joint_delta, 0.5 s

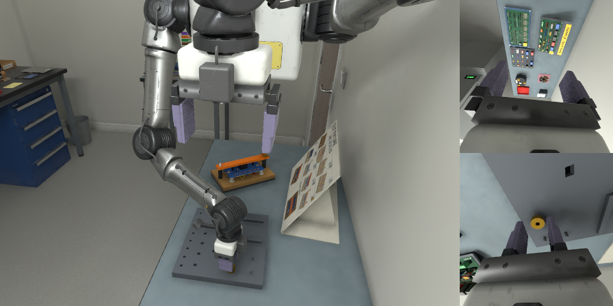R joints 20 7 -68 76 22 -79 -24, 337 23 64, 0 -1 -100, -100 6 0, 37. L joints 110 19 -107 74 -69 86 -128, 609 90 607, 0 0 -100, 0 100 0, 94. Torso joints 748. Base. Camera 948 179 779, -84 -21 -50, -24 97 0

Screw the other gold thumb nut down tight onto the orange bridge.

R498499499495498505501500 B500500500
